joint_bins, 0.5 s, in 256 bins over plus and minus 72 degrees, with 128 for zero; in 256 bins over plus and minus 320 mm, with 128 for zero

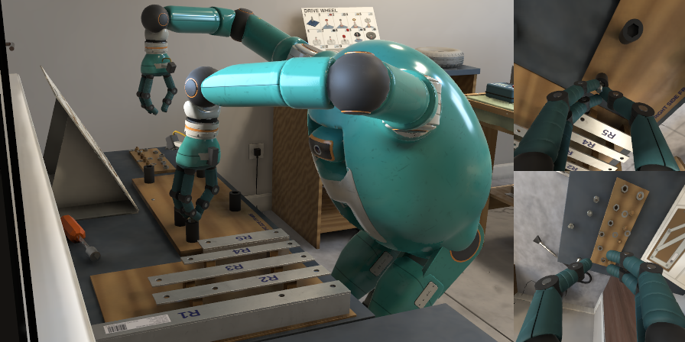R joints 137 111 -97 109 106 -94 5, 429 -439 137, 0 0 -100, 93 36 0, 20, tips 0 -19 145, 12 18 147, -12 18 147. L joints 126 72 -90 111 -81 77 -90, 513 173 68, 10 -3 -99, -90 -42 -8, 0, tips 0 9 145, 12 -8 147, -12 -3 145. Torso joints 354. Base. Camera 830 1262 504, -36 -88 -30, -93 37 1

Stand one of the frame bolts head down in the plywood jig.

128 128 128 128 128 128 128 42 128 128 128 128 128 128 128 128 128 127 128 128 128 127 127 128 0 128 128 128 128 128 128 128 128 128 128 128 128 128
